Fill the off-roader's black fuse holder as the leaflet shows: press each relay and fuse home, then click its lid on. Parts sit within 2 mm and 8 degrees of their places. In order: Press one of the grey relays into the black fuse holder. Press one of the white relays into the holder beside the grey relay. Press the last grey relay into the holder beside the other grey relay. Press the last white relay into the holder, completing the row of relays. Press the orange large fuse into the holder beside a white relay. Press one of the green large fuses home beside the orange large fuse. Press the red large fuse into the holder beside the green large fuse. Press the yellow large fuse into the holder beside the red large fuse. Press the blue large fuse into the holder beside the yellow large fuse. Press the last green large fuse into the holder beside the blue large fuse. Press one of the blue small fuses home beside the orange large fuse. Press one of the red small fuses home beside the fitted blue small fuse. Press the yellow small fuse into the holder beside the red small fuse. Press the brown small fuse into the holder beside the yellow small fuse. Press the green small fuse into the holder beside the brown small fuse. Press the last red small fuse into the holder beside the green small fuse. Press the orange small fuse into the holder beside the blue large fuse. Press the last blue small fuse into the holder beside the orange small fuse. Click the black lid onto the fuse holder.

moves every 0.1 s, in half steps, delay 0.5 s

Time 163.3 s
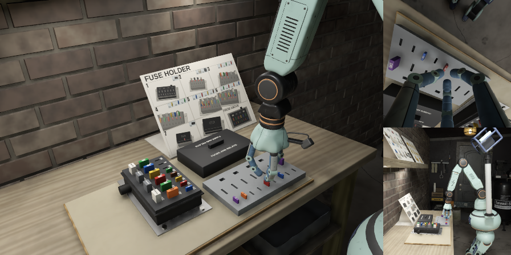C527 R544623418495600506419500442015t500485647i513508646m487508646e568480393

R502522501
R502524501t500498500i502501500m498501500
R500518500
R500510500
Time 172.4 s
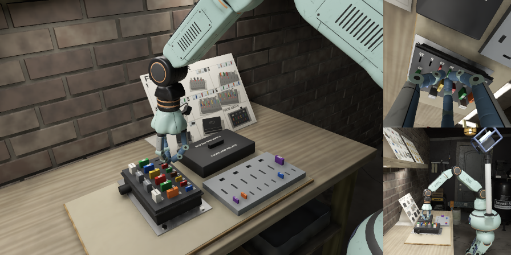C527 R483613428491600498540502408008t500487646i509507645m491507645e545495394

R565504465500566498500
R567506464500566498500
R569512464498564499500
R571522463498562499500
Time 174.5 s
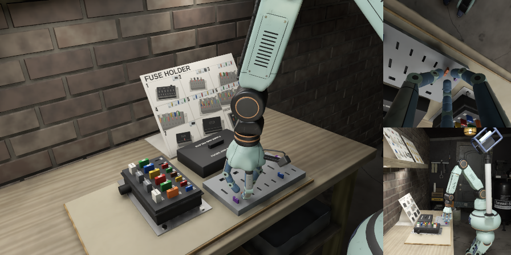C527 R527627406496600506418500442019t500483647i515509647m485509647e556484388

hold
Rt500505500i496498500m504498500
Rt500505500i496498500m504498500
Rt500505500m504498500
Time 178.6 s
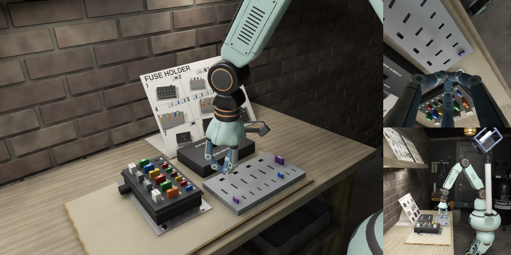C527 R511611415494600504453500412000t500491645i505506643m495506644e559481386

R421500545502438501500
R422502544500444502500
R432506540500456502500
R446510532502470501500
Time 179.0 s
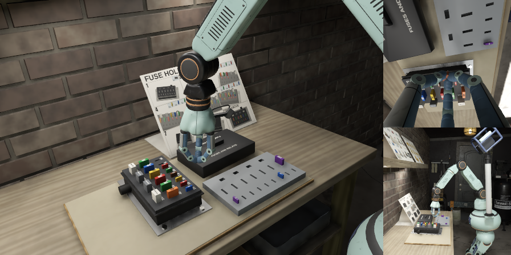C527 R497610423493600501496501400000t500491645i505506643m495506644e553487390

R466514519502482501500
R482516511500490500500
R493510504
R498504500500500502500
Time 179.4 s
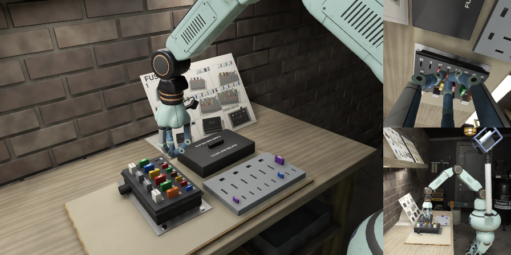C527 R478610434493600498544501410000t500491645i505506643m495506644e541501397

hold
hold
R502510501
R503520503
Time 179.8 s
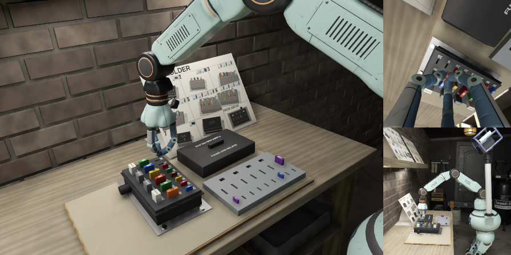C527 R471613438494600497555501417000t500491645i505506643m495506644e538507399

R503524503
R500522502
R500516500
R500512498
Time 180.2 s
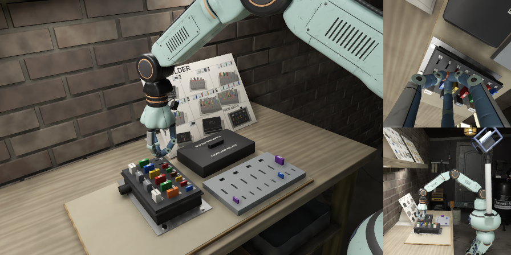C527 R471613438493600498555502417000t500491645i505506643m495506644e538507399

R500512498
R500512500
R500514500
R500518500i473481474
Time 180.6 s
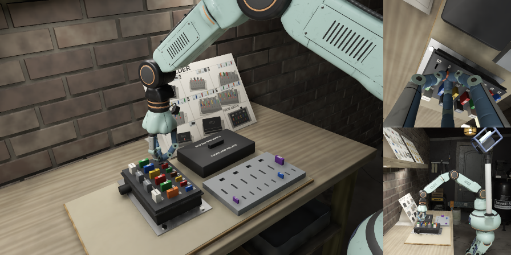C527 R471618438493600497555502417000t500491645i505506643m495506644e537509400

R500522500m528481473
R500524500
hold
hold
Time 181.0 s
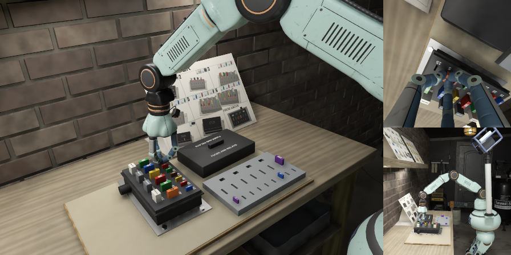C527 R471620438493600498555502417000t500491645i505506643m495506644e536510400

R500508500
R500498500
R500496500
hold
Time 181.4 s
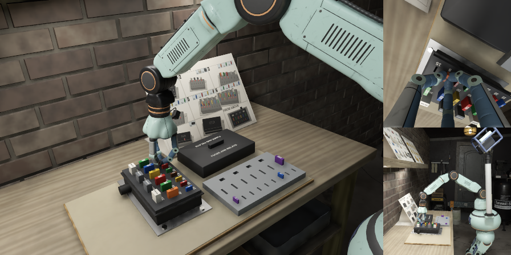C527 R471621438492600498555503417000t500492644i505507643m495506644e536511400

hold
Rt500514492i485489489m516489488
Rt500500499i499500500m501500500
Rt500498500i502501500m498501500
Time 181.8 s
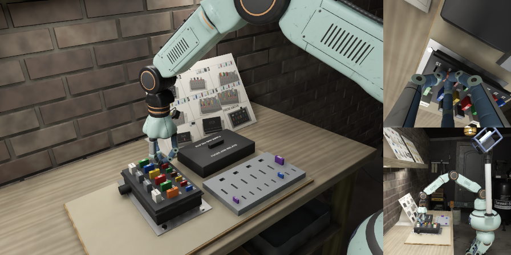C527 R471621438493600498555502417000t500491645i505506643m495506644e536511400

Rt500498500
Rm499500499
Rt500500499
R500490500
R500474500
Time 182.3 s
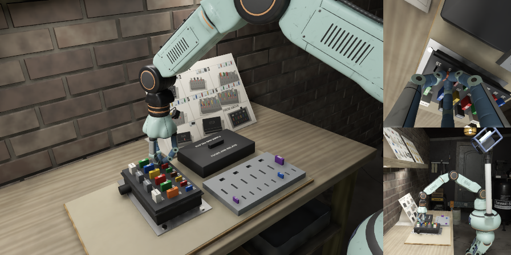C527 R471620438493600498555502417003t500489646i506507644m494507645e536511400

R518464498500506500500
R546466493500516500500t500499501i502500501m498500501
R578476489498528500500t500498502i504500502m496501502
R599488485498542500500t500497501i505500502m495501502
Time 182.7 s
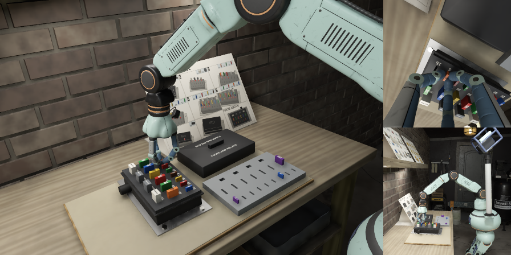C527 R471620438493600498555502417007t500488645i507508644m492508644e536510400

R612496484500554498500t500498501
R613500482500560498500i503501501
R611500482498564499500
R609500483498564499500t500499500
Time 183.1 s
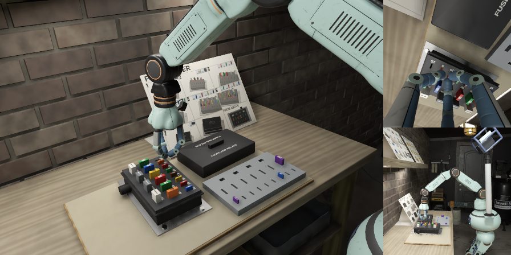C527 R481613437492600498544502410008t500487646i509507645m491507645e543500398

R607500483500564498500
R603500484500564498500
R606502486498564499500
R610506485498562499500
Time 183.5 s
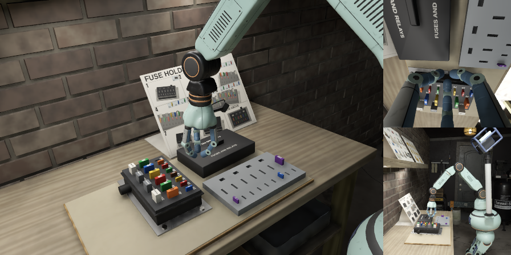C527 R505612433492600501502501400014t500485647i513508646m487508646e556487395

R606514486500556498500
R597524486500550498500
R578532489500538498500
R560536491500528498500
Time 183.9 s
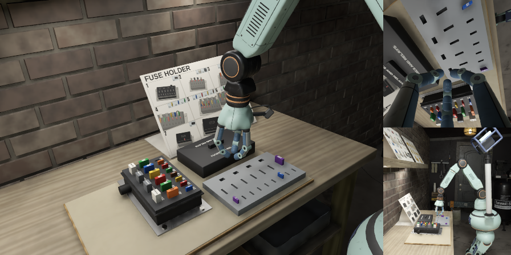C527 R529612430493600504454500411015t500484646i513508646m487508646e568479392

R538534495500518498500
R518530498500510498500
R506520499
R502510500
